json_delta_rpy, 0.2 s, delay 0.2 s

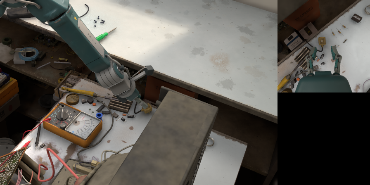R 636 -18 830, 58 21 -79, 35 -94 1, 38. Camera 422 -893 1711, 16 71 -68, 99 -14 9

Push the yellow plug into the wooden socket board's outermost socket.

{"arm": {"position": {"x": 2.3, "y": 3.5, "z": -7.9}}}
